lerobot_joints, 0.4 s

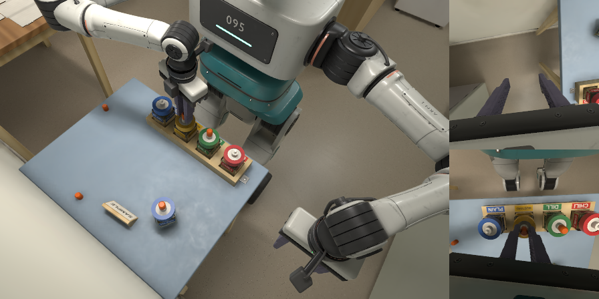R joints 88 21 -83 129 -88 96 118, 275 -46 131, 0 0 -100, 18 98 0, 22. L joints 96 72 -84 105 -85 101 -147, 420 385 179, 0 0 -100, 0 -100 0, 68. Torso joints 343. Base. Camera 608 272 800, -42 -22 -88, -60 79 9
{"right_j1.pos": 87.6, "right_j2.pos": 21.5, "right_j3.pos": -83.2, "right_j4.pos": 129.0, "right_j5.pos": -88.1, "right_j6.pos": 96.1, "right_j7.pos": 117.9, "right_grip.pos": 17, "left_j1.pos": 95.6, "left_j2.pos": 72.2, "left_j3.pos": -83.9, "left_j4.pos": 104.8, "left_j5.pos": -85.2, "left_j6.pos": 100.5, "left_j7.pos": -146.9, "left_grip.pos": 53, "t1.pos": 343.1, "forward.pos": 0.0, "left.pos": 0.0, "turn_left.pos": 0.0}

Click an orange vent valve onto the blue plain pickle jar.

{"right_j1.pos": 89.0, "right_j2.pos": 21.3, "right_j3.pos": -81.6, "right_j4.pos": 128.8, "right_j5.pos": -85.8, "right_j6.pos": 97.0, "right_j7.pos": 118.0, "right_grip.pos": 27, "left_j1.pos": 95.6, "left_j2.pos": 72.3, "left_j3.pos": -83.9, "left_j4.pos": 104.8, "left_j5.pos": -85.2, "left_j6.pos": 100.5, "left_j7.pos": -146.9, "left_grip.pos": 53, "t1.pos": 343.3, "forward.pos": 0.0, "left.pos": 0.0, "turn_left.pos": 0.0}
